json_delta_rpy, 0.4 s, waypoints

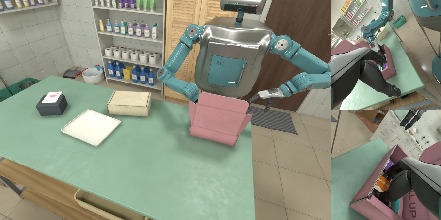R 430 -43 803, 3 5 -100, 0 100 5, 42, tips 14 14 124, 21 70 125, 4 71 125. L 351 194 915, 3 -14 -99, -19 97 -14, 82, tips 15 2 125, 21 -95 125, 5 -95 125. Base. Camera 1192 -54 1465, -74 -23 -63, -32 95 3

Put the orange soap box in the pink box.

{"right": {"position": {"x": 0.0, "y": -0.1, "z": 0.2}, "grip": 0.48, "thumb": {"thumb_x": 0.0, "thumb_y": -1.6, "thumb_z": -0.1}, "index": {"index_x": 0.0, "index_y": 2.9, "index_z": 0.0}, "middle": {"middle_x": 0.0, "middle_y": 2.8, "middle_z": 0.1}}, "left": {"position": {"x": 50.6, "y": -9.3, "z": 49.9}, "rotation": {"roll": -1.7, "pitch": 2.9, "yaw": 22.8}, "grip": 0.52, "thumb": {"thumb_x": 0.1, "thumb_y": -15.1, "thumb_z": 0.1}, "index": {"index_x": -0.1, "index_y": 20.1, "index_z": 0.0}, "middle": {"middle_x": -0.7, "middle_y": 19.1, "middle_z": 0.0}}}
